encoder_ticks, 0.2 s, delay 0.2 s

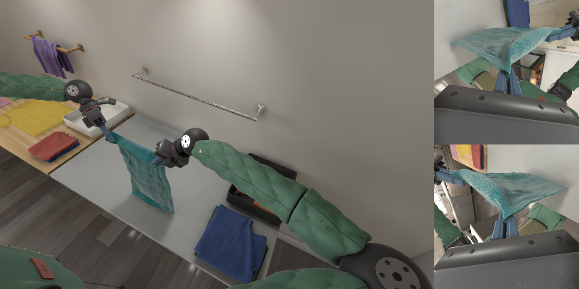R joints 118 53 -112 129 -45 45 29, 553 -53 425, -17 68 -71, 39 -62 -68, 4. L joints 116 66 -110 128 -44 57 20, 555 169 426, -17 -69 -71, -40 -61 68, 4. Torso joints 732. Base. Camera 202 -422 1011, 66 26 -70, 45 -89 9
3387,2650,772,3515,1533,2560,2375,4,3364,2803,798,3509,1544,2693,2276,4,732,0,0,2048

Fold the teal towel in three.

3346,2632,769,3463,1523,2556,2335,6,3338,2766,780,3451,1544,2687,2234,6,733,0,0,2048
